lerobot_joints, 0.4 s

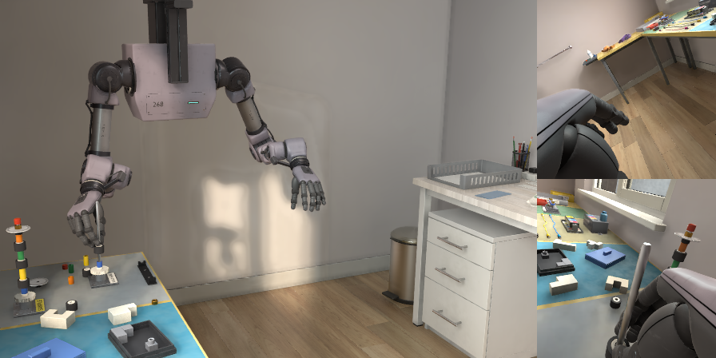R joints -1 9 113 -13 -66 58, 508 -352 874, 37 18 -91, 67 -73 13, 10, tips 14 36 123, 22 59 125, 5 62 125, -11 40 63, -27 39 56. L joints -23 27 130 20 -53 19, 401 306 861, 21 -17 -96, -97 4 -22, 96, tips 15 12 123, 26 -105 124, 5 -106 125, -16 -106 122, -40 -102 103. Torso joints 525. Base. Camera 2036 -574 1379, -88 41 -22, 42 91 0
{"right_j1.pos": -1.4, "right_j2.pos": 8.6, "right_j3.pos": 112.7, "right_j4.pos": -12.6, "right_j5.pos": -66.1, "right_j6.pos": 58.1, "right_grip.pos": 10, "right_thumb_x.pos": 13.8, "right_thumb_y.pos": 35.7, "right_thumb_z.pos": 123.2, "right_index_x.pos": 21.5, "right_index_y.pos": 59.4, "right_index_z.pos": 124.8, "right_middle_x.pos": 5.0, "right_middle_y.pos": 61.5, "right_middle_z.pos": 125.0, "right_ring_x.pos": -11.4, "right_ring_y.pos": 40.4, "right_ring_z.pos": 62.9, "right_little_x.pos": -27.3, "right_little_y.pos": 38.6, "right_little_z.pos": 56.0, "left_j1.pos": -23.4, "left_j2.pos": 27.4, "left_j3.pos": 130.3, "left_j4.pos": 20.3, "left_j5.pos": -52.8, "left_j6.pos": 18.8, "left_grip.pos": 100, "left_thumb_x.pos": 15.0, "left_thumb_y.pos": 12.0, "left_thumb_z.pos": 123.1, "left_index_x.pos": 25.9, "left_index_y.pos": -105.4, "left_index_z.pos": 124.4, "left_middle_x.pos": 5.0, "left_middle_y.pos": -106.2, "left_middle_z.pos": 125.3, "left_ring_x.pos": -16.1, "left_ring_y.pos": -106.3, "left_ring_z.pos": 121.7, "left_little_x.pos": -39.7, "left_little_y.pos": -102.0, "left_little_z.pos": 103.2, "t1.pos": 525.5, "forward.pos": 0.0, "left.pos": 0.0, "turn_left.pos": 0.0}

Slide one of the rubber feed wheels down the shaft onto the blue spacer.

{"right_j1.pos": -0.9, "right_j2.pos": 7.9, "right_j3.pos": 112.3, "right_j4.pos": -13.2, "right_j5.pos": -65.9, "right_j6.pos": 57.8, "right_grip.pos": 20, "right_thumb_x.pos": 15.5, "right_thumb_y.pos": 28.7, "right_thumb_z.pos": 124.7, "right_index_x.pos": 22.4, "right_index_y.pos": 63.4, "right_index_z.pos": 125.9, "right_middle_x.pos": 5.0, "right_middle_y.pos": 62.3, "right_middle_z.pos": 125.1, "right_ring_x.pos": -11.7, "right_ring_y.pos": 39.7, "right_ring_z.pos": 65.3, "right_little_x.pos": -27.3, "right_little_y.pos": 37.8, "right_little_z.pos": 59.8, "left_j1.pos": -23.3, "left_j2.pos": 27.5, "left_j3.pos": 130.3, "left_j4.pos": 20.3, "left_j5.pos": -52.7, "left_j6.pos": 18.9, "left_grip.pos": 100, "left_thumb_x.pos": 15.0, "left_thumb_y.pos": 11.9, "left_thumb_z.pos": 123.1, "left_index_x.pos": 25.9, "left_index_y.pos": -105.4, "left_index_z.pos": 124.4, "left_middle_x.pos": 5.0, "left_middle_y.pos": -106.2, "left_middle_z.pos": 125.3, "left_ring_x.pos": -16.1, "left_ring_y.pos": -106.3, "left_ring_z.pos": 121.7, "left_little_x.pos": -39.7, "left_little_y.pos": -102.0, "left_little_z.pos": 103.2, "t1.pos": 525.3, "forward.pos": 0.0, "left.pos": 0.0, "turn_left.pos": 0.0}
